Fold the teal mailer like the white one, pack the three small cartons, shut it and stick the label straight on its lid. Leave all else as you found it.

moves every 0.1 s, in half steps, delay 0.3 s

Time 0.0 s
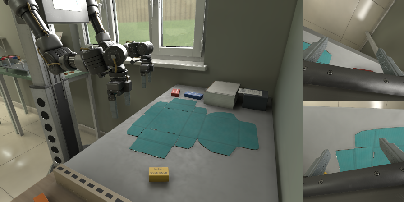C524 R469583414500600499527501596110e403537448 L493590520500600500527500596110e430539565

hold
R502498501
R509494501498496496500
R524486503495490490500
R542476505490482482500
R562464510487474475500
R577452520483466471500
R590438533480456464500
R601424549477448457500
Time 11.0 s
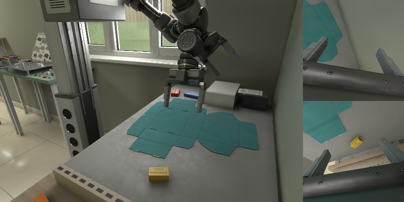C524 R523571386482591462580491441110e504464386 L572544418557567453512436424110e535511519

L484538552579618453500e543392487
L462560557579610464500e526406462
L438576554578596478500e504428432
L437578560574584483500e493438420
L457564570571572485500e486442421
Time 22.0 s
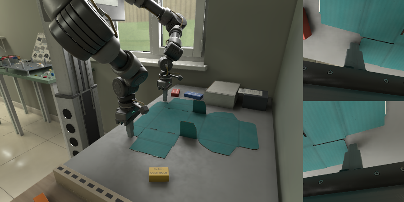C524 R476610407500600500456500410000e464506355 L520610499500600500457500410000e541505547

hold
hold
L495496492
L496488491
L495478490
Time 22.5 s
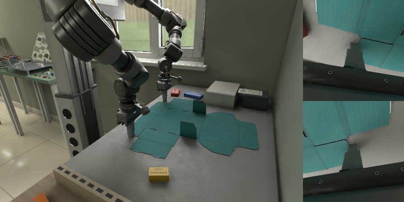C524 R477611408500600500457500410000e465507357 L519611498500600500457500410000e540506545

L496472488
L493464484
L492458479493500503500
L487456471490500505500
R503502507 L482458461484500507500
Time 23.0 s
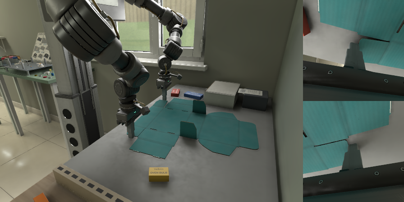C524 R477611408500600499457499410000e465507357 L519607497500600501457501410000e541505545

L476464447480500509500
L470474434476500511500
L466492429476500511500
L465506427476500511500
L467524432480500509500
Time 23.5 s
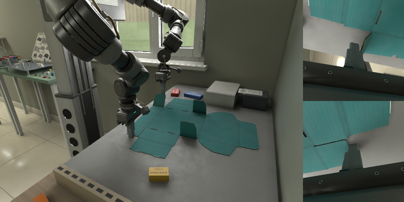C524 R477611408500600499456499410000e465507357 L515596489496599491458490410000e544501546

L471538440487500506500
L477550453493500503500e477534465
L483554463
L490546478
L496530491
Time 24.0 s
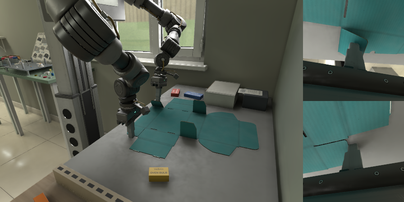C524 R477611408500600499457499410000e465507357 L507601473488596476459473413000e539508543

R504502505 L499516497
R507500507 L500514500
R507496507
R507488507503498499500
R506478509
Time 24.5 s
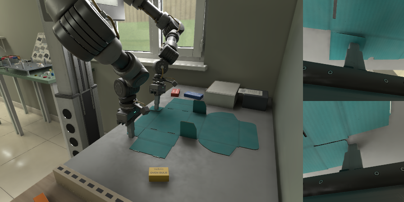C524 R477611408500600499457499410000e465507357 L506608469488596475459473413000e536512538

R508470510
R509464515
R512460519507500497500
R515456528510500495500
R521456539516500493500
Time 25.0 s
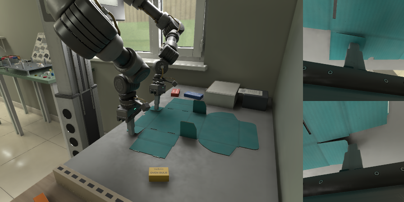C524 R477607409500600499457499410000e466505357 L506608469488596475459473413000e536512538

R527462552520500491500
R534472563524500489500
R535492569525500490500
R537506570524500489500 L500514500
R534524566520500491500
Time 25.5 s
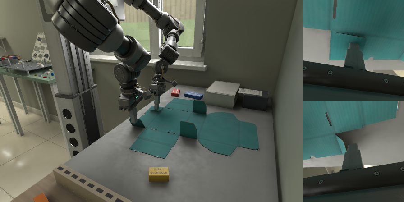C524 R481597417505599509457510410000e467501354 L506608469488596475459473413000e536512538

R531538559513500494500e505534534
R525550546507500497500e509534539
R518552535 L500512500
R511542521 L501498503
R506528509 L504480509
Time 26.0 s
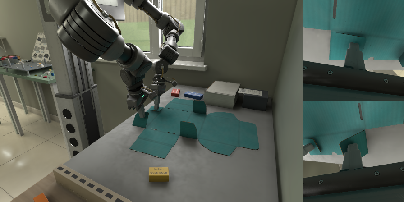C524 R488601433511596524459527413000e466507359 L506608469488596475459473413000e536513538

R503514502 L513454529503500499500
L525438551508500495500
R499494497 L538446568517500492500
R496476491 L549466568521500489500
R487452471497500501500 L571482530517500487500
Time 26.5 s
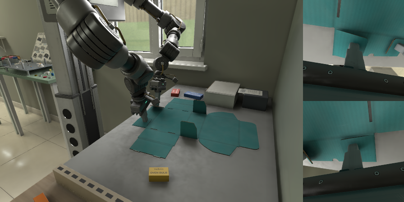C524 R491609437512596525459528413000e467513365 L507602472489596476459474413000e538510540

R478438449493500503500 L589490485512498484540e522466457
R471448430484500507500 L595498446508498484540
R465466424478500512500 L592508432506500483540
R452486456479500511500 L584522430506500483540
R439496495485500509500e516504519 L572534437506500483540
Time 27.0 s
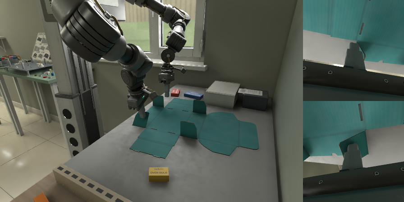C524 R488599430511597522459524412000e467508359 L523596479499599488458489410002e544501541

R428504521489500507500e517520534 L544546459504498486540
R429508527489500507500e517526544 L518550483502500489540
R452524536488500504500e524534560 L501536498500500493540
R483536543490500505500e528536572 L499514502499500497529
R503540540491500504500
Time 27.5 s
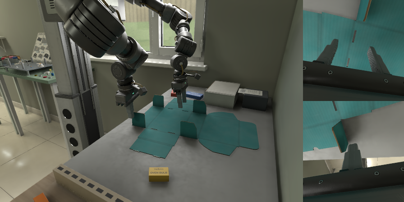C524 R474596425504600508457509410000e470505359 L540603465512599493457499410074e543501522

R510530530492500505500
R509516515
L498500499
hold
R498500499
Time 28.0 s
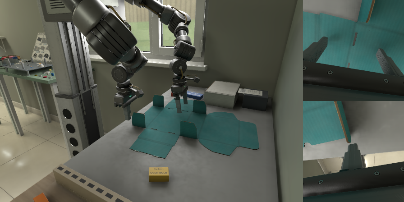C524 R471604433500600500457500410000e475513374 L540606465514599493457500410110e541503521

hold
hold
hold
R500502500 L498502499
hold
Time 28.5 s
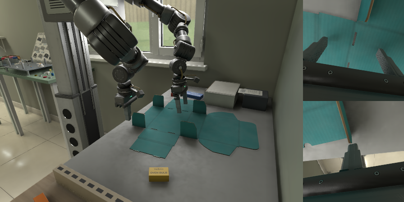C524 R471604433500600500457500410000e476513375 L540606465514599493457500410110e541503521

R500502500
L502500501
hold
hold
R504500500 L503510502
R508500498 L506518501501500498500
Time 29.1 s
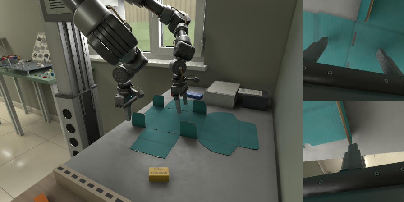C524 R471604433500600500457500410000e476513375 L540607465514599493457500410110e541503521

R509500496 L504520500
R507500497 L501514498
R507500497 L500514500
R508498498 L499516502500500500500
R510490495 L499520502
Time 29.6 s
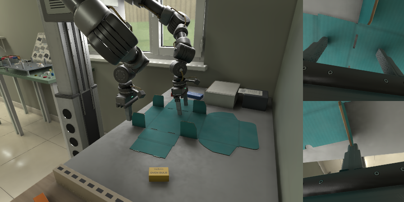C524 R473604433500600500457500410000e476513375 L541609465514599494457500410110e540505520

R513482494 L501524503
R520472491
R528464489
R540460485
R550460480 L499524502
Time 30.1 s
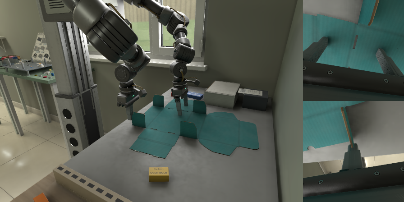C524 R474603432500600500457500410000e477511374 L541609465514599493457500410109e540505520

R561466474
R567472471
R573484470
R571498469 L499524502500504500500
R566508473 L499524502496504491500
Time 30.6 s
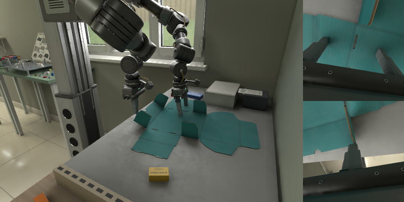C524 R482593429499600500457500410000e481503371 L541609465515599493459500409109e540505520

R554516477501500498500 L499524502491504480500
R540518485 L501522503487504471500
R528516489 L501522503486504470500
R519514493 L501522503490504478500
R514508492 L500524504496502488500
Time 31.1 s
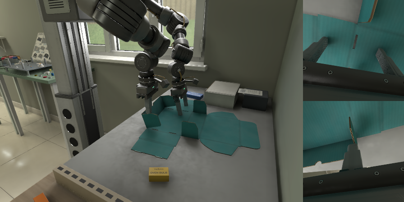C524 R496592423500600500457500410000e483498369 L541609465521597490459500409109e540506522

R522494480 L498524503
R535480463
R557484434e500462469
R572498411
R591512406
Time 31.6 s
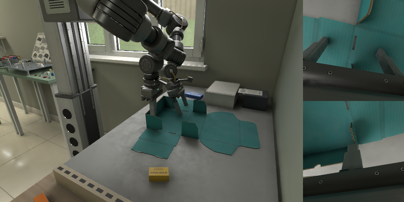C524 R501593421500600500457500410000e483497368 L541609465535592484458500409110e539508526

R601518417
R612522433
R615524444
R608528463
R595534479e553514608
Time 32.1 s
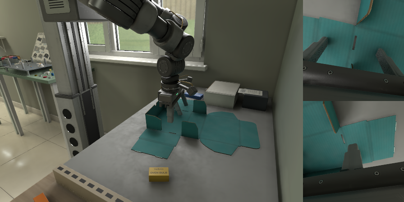C524 R519592402500600501457501410000e484491364 L541609465536592483458500409110e539508526

R575536504e545520620
R549534531e529528612
R520524540e511522566
R496506533e499504502
R483486516
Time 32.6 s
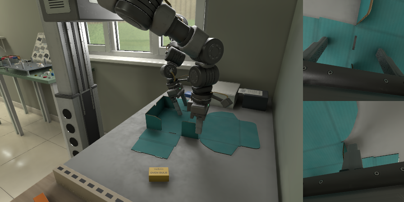C524 R543599393500600501457501410000e495493385 L541609465536592483458500409110e539508526

R478476512
R472470515499498497500 L498524503499502497500
R462464523495498492500 L500524504
R450466528490500482500
R445470532484500469500
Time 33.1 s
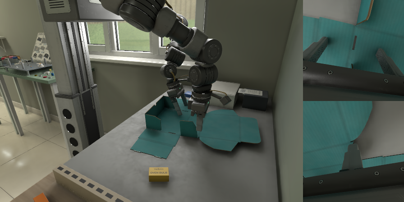C524 R543599399501600500457500410000e495493387 L541609464535592483457500410110e539507526

R438480535480500460500
R435492537479500454500
R435506537481500455500
R442516532482500461500
R454524528487500471500
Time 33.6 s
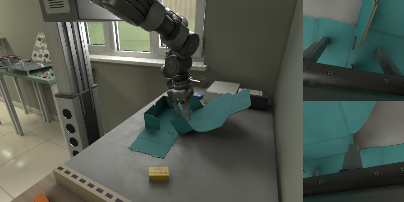C524 R532590405522597489457499410000e488490369 L541609464535592483456500410110e539507526

R465526523493500481500
R477524514498500492500
R491518506499500497500
hold
hold
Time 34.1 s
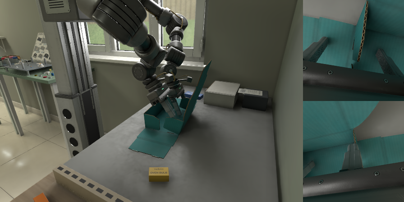C524 R519591412551582476457500410000e483500370 L541609464535592482456500410110e539507526

hold
L501522506499496497474
L501520506499496497460
R503508499 L501518506499496497460
L500518504499498497460
L500516504499498497460
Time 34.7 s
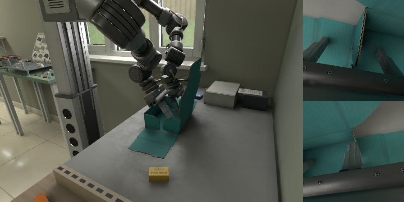C524 R518592413553581475457500410000e482502371 L541609464535592482456500410110e539507526

L499516502499500497460
L501516503499500497460
L500516500499500497460
L499516502499500497472
hold
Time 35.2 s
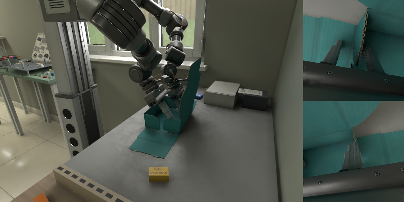C524 R518592413553582476457500410000e482502371 L541609465535592483457500410044e539507526

hold
L501516503499500497492
hold
L500518500
hold
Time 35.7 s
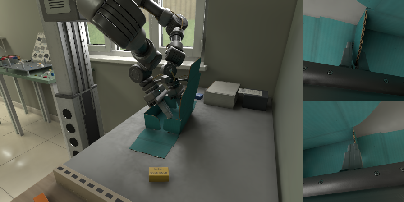C524 R518592413553582476457500410000e482502371 L541609465535592483457500410003e539507526

hold
R476488485e487502483
R451472469501500503500e468506461
R431476448505500508500e456488435
R426494433508500517500e459462423
R428508420513500532500e459438411
R435512415519500545500e454430410
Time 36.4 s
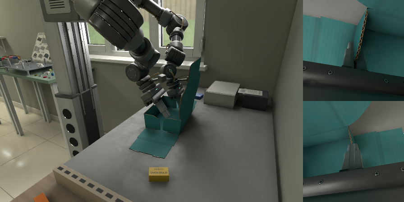C524 R513589411552582476457500409000e479502368 L541609465535592483458500409002e539508526

R446514410525500551500e445430414
R451520408527500552500
R461536415524502548500
R470554432520502540500
R483562459513500525500
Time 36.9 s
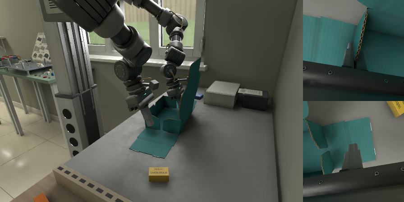C524 R496590392528595486457500410000e468489347 L541609465535592484458500409002e539508526

R495556485
R500534500501500503500
R502514501
hold
hold
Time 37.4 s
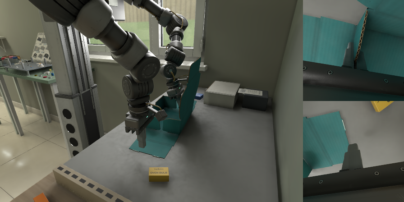C524 R489601378501600501456501410000e462489342 L541609465535592484458500409002e539507526

hold
hold
R503502499
R506502499
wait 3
R504514498500498500500
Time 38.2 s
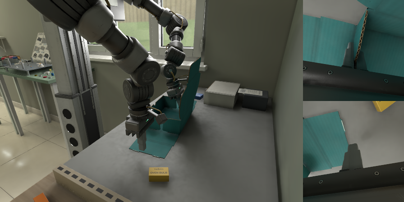C524 R489603378500600500456500410000e462490343 L541609465535592484458500409002e539508526

R506524499
R506532499
R504532500
R503528499
R503522502
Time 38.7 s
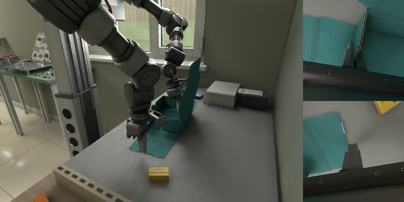C524 R490606378500600500457500410000e463491344 L541609465535592484458500409002e539508526

R509512508
R509506515
hold
hold
hold
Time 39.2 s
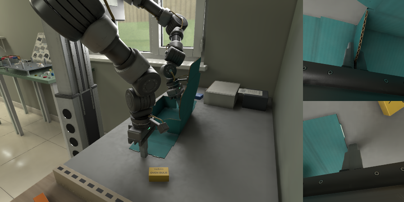C524 R490611378500600499457500410000e463495347 L541609465535592484458500409002e539507526

R505500508
R506494509503500499500
R506484509507500497500
R508476510513500494500
R509468512526500488500
R511464516537500483500
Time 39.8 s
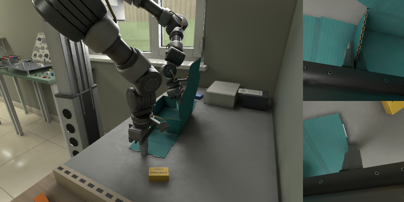C524 R491610379500600499457499410000e464495348 L541609465535592484458500409002e539507526

R516458524546500479500e434476452
R520458532550498477500
R524460541554498474500
R526470545555500473500
R526490545555500473500
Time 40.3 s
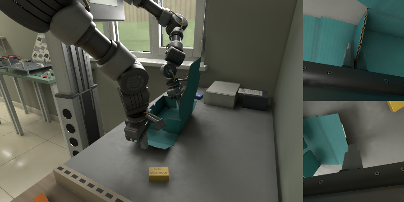C524 R491602382511596525458527413000e453490338 L541609465535592484458500409002e539507526

R521514534550500477500
R515534526534500483500
R513546520514500492500
R511550516483500508500
R510544511460502520500
